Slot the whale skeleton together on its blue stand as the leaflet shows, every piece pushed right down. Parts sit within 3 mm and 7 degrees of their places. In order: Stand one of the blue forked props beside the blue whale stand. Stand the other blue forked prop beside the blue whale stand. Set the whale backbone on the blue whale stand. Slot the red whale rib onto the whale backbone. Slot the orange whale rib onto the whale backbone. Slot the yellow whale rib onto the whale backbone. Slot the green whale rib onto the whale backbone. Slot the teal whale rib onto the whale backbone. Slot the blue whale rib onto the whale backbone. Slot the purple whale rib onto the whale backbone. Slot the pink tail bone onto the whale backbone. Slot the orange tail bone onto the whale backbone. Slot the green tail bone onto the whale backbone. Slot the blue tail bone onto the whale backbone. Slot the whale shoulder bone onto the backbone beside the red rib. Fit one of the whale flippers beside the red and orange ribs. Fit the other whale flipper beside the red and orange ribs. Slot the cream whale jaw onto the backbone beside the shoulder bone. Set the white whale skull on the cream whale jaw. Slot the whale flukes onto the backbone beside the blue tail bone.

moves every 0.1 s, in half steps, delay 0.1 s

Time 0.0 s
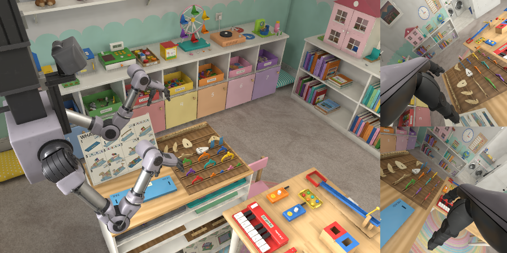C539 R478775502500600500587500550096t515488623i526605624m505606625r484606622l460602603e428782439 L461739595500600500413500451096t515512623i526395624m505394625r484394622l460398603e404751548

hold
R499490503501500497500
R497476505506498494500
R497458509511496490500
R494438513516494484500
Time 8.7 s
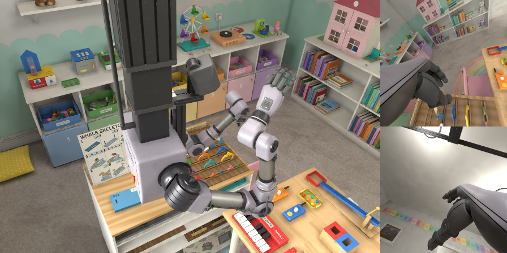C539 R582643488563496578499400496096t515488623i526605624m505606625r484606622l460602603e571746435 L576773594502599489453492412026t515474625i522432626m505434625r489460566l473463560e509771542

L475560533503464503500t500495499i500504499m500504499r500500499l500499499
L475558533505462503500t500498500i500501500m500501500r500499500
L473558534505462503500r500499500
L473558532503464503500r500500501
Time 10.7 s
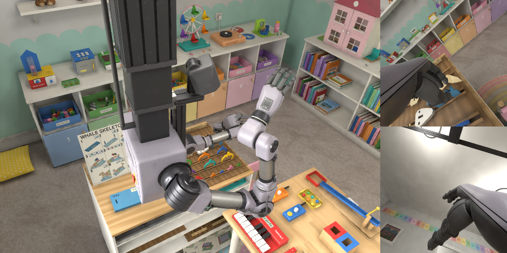C539 R582643488563496578499400496096t515488623i526605624m505606625r484606622l460602603e571746436 L556820619500600499545499411021t515471625i522436626m505436625r489460567l473462559e500775549

L500530500
L500532500
L500528500
L500522500
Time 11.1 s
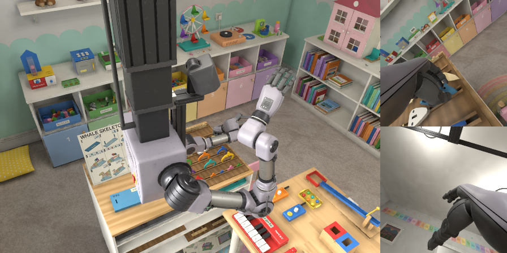C539 R582643488563496578499400496096t515488623i526605624m505606625r484606622l460602603e571746436 L556826619500600500545500411021t515471625i522436626m505436625r489460567l473462559e500775548

L500512500
hold
hold
hold
Lt500497500i500503500m500502500
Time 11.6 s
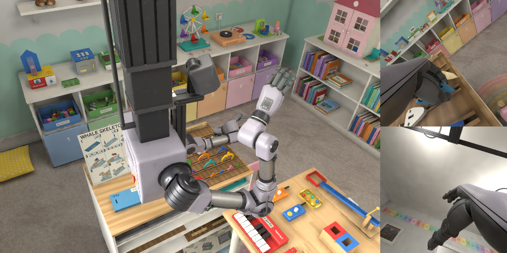C539 R582643488563496578499400496096t515488623i526605624m505606625r484606622l460602603e571746436 L556829619501600500545500411021t515471625i522436626m505436625r489460567l473462559e501775548

Lt500494500i499507500m500505500
Lt500494500
Lt500494500i499507499m500505500
Lt500495500i499507500m500505500
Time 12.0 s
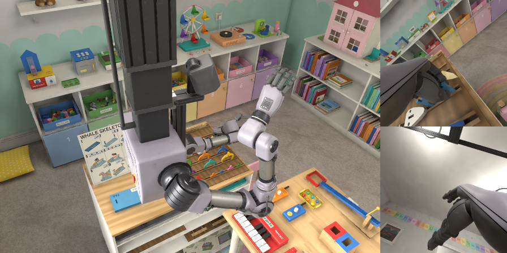C539 R582643488563496578499400496096t515488623i526605624m505606625r484606622l460602603e571746435 L556829619501600500545500411010t515466625i521442626m505440625r489460567l473462559e500775548

Lt500495500i499506500m500505500
Lt500499500i500501500m500505500
Li500500499m500505500
Lt500492498i499506498m500502499r500500499
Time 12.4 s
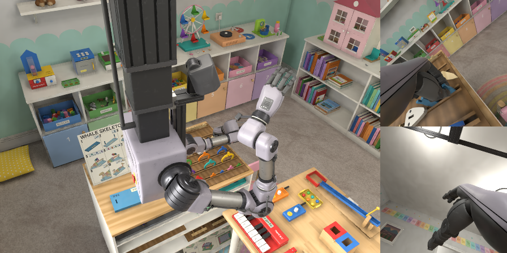C539 R582643488563496578499400496096t515488623i526605624m505606625r484606622l460602603e571746436 L556829619501600500545500411004t515464625i521445626m505445626r489460567l473462559e500775548

Lt501485495i499510497m500503497r500500497l500500499
Lt502479492i499513496m500506496l500500497
Lt503479492m500507496r500500497
Li499513495m500508496r500500497
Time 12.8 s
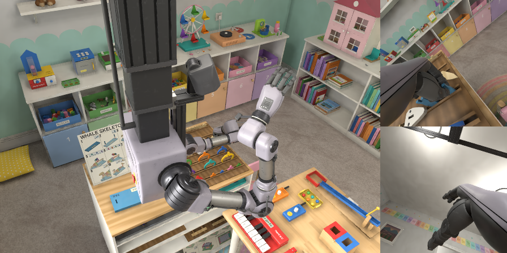C539 R582643488563496578499400496096t515488623i526605624m505606625r484606622l460602603e571746435 L556829619501600500545500411001t515462625i521446626m505445625r489460564l473462557e501775548

L499490498t503481493r500500497l500500498
L499476498r500500497l500500498
L500460500
L501450496498502501500r500499497l500499498
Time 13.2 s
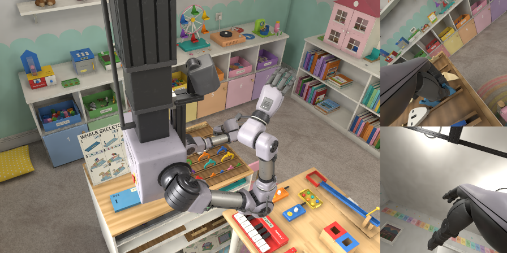C539 R582643488563496578499400496096t515488623i526605624m505606625r484606622l460602603e571746435 L556825619501600500545500411001t515462625i521446626m505446625r489460560l473462555e500775548

L495450478494510502500
L489454459489520504500
L480460450487528506500r500499498l500499498
L473462450487530506500
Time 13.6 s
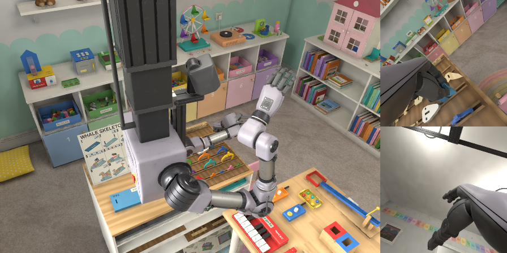C539 R582643488563496578499400496096t515488623i526605624m505606625r484606622l460602603e571746435 L554814613499600495535496406001t515462625i521446626m505446625r488459558l473461553e497778547

L465462450485530507500
L461464452487530506500
L463468457489528506500
L469472464489524504500
